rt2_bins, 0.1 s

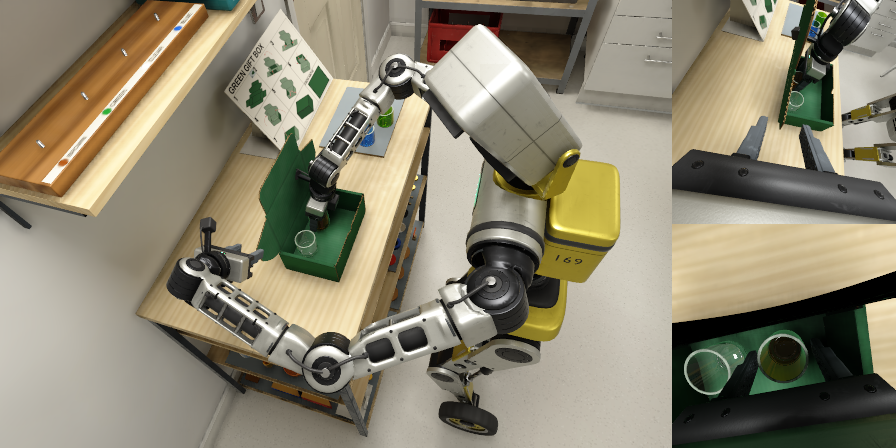R 516 -60 891, 24 0 -97, -1 -100 0, 72. L 564 187 1081, -1 -71 -71, -100 1 0, 45. Base. Camera 120 565 1892, 28 -50 -82, -94 -31 -13

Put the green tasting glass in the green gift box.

0 128 128 149 128 128 128 88 128 128 128 128 128 128 151 128 128 128
